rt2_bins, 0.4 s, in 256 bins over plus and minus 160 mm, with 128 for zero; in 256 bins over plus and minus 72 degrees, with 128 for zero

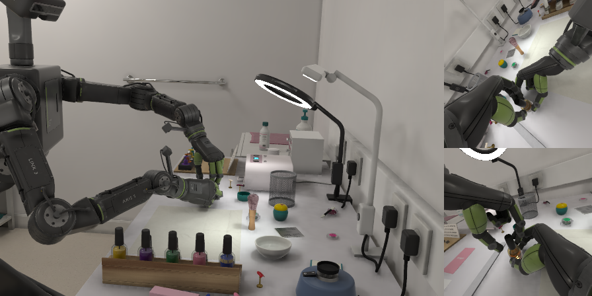R 555 -48 20, 25 78 -58, 97 -21 14, 24, tips 14 28 124, 23 67 126, 6 65 125, -10 43 56, -22 42 51. L 554 -38 60, 1 1 -100, -65 76 0, 26, tips 15 -26 125, 24 -67 125, 6 -67 125, -10 -40 66, -21 -39 60. Base. Camera 419 -1368 455, 13 97 -21, 99 -13 3

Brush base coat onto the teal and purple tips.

0 128 128 128 128 128 128 232 128 128 128 128 128 128 128 128 128 128 128 128 128 128 128 130 128 128 129 129 72 185 128 128 128 128 128 128 128 128 128 128 128 128 128 128 128 128 128 128
